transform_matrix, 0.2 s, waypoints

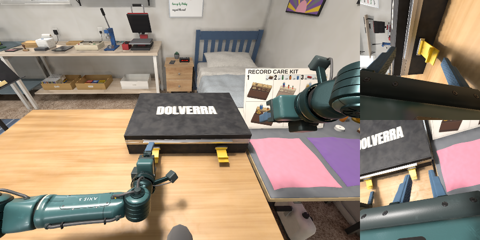R 443 -243 1070, 67 1 -74, 0 -100 -2, 36. L 488 103 852, 94 0 -34, -34 -1 -94, 96. Base. Head 0 38. Camera 116 0 1322, 79 0 -62, 0 -100 0
right matrix: 0.745 -0.001 0.667 0.443 -0.012 -1.000 0.013 -0.243 0.667 -0.018 -0.745 1.070; gripper: 0.036
left matrix: 0.001 -0.342 0.940 0.488 -1.000 -0.010 -0.003 0.103 0.010 -0.940 -0.342 0.852; gripper: 0.096
base: 0.000 0.000 0.000
head: 0.000 0.665

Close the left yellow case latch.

right matrix: 0.745 -0.001 0.667 0.443 -0.012 -1.000 0.013 -0.243 0.667 -0.018 -0.745 1.071
left matrix: 0.002 -0.341 0.940 0.487 -1.000 -0.010 -0.002 0.105 0.010 -0.940 -0.341 0.851
head: 0.001 0.664
